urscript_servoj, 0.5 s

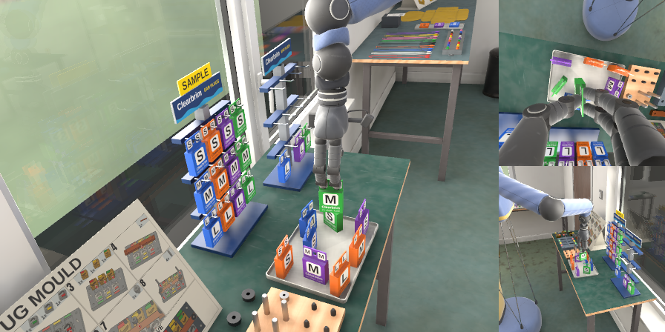R joints 74 44 -95 105 -72 -10 44, 683 -197 188, -3 13 -99, -25 96 13, 0, tips 0 -10 176, 15 9 178, -15 12 178. Torso joints 917. Base. Camera 325 494 692, 57 -65 -50, -80 -59 -13
servoj([1.2991, 0.7686, -1.6577, 1.8340, -1.2576, -0.1749, 0.7686])
rq_move(255)
set_thumb([0.000, -0.010, 0.176])
set_index([0.015, 0.009, 0.178])
set_middle([-0.015, 0.012, 0.178])
set_torso([0.917])
set_base([0.000, 0.000, 0.0000])

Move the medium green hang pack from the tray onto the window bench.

servoj([1.3522, 0.8422, -1.6973, 1.8023, -1.2873, -0.0852, 0.2099])
set_thumb([0.000, -0.004, 0.173])
set_index([0.015, 0.004, 0.175])
set_middle([-0.015, 0.007, 0.176])
set_torso([0.918])
set_base([0.000, 0.000, -0.0003])
